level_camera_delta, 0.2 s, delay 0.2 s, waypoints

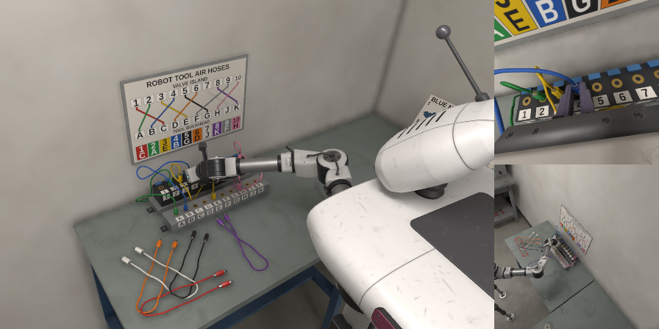R -155 917 1163, -47 62 63, 81 2 59, 12. Base. Camera 1025, 3 60 80, 100 -6 0

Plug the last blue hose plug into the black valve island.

R500518502498500499488 B500500500
